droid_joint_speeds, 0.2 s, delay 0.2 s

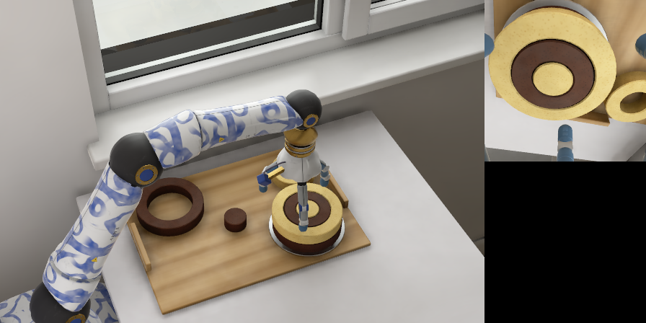R joints -3 30 -14 69 7 81 -72, 583 -46 106, 1 0 -100, 47 88 1, 133, tips 0 -76 146, 65 37 147, -64 37 146. Torso joints 435. Base. Camera -134 -906 1379, 39 57 -72, 82 -57 -1

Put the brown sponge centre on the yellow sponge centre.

[-0.19, -0.36, 0.03, 0.53, -0.09, -0.19, 0.19, 0.29, 0.000, 0.041, 0.000, -0.037, -0.018, 0.000, 0.035, -0.020, 0.000, 0.000, 0.000, 0.000, 0.00]
